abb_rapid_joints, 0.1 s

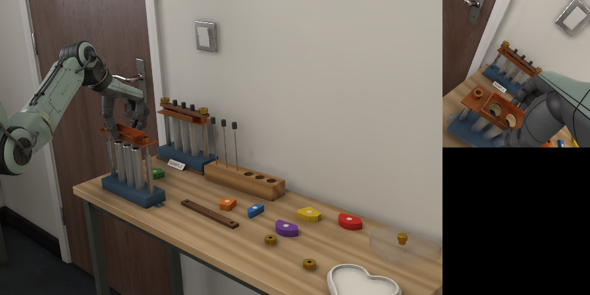R joints -35 19 97 -15 -82 24, 607 320 193, 1 1 -100, 99 15 1, 45, tips 20 24 148, 31 88 150, 8 88 150, -13 52 68. Torso joints 759. Base. Camera -97 -1155 749, 53 77 -36, 81 -58 -5
MoveAbsJ [-34.6,19.4,97.1,-15.4,-81.9,23.5], vmax, fine, tool0;
g_MoveTo 44.6;
Set_thumb [19.6,24.3,148.4];
Set_index [30.7,87.9,149.9];
Set_middle [7.9,88.2,149.8];
Set_ring [-13.4,52.0,67.8];
Set_torso [759.0];
Set_base [0.0,0.0,0.0];

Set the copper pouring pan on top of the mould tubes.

MoveAbsJ [-34.6,19.1,96.4,-15.5,-80.9,23.8], vmax, fine, tool0;
g_MoveTo 30.0;
Set_thumb [20.9,42.6,144.5];
Set_index [29.7,78.7,148.6];
Set_middle [8.3,79.8,147.3];
Set_ring [-13.4,52.1,67.9];
Set_base [-0.1,0.0,0.0];
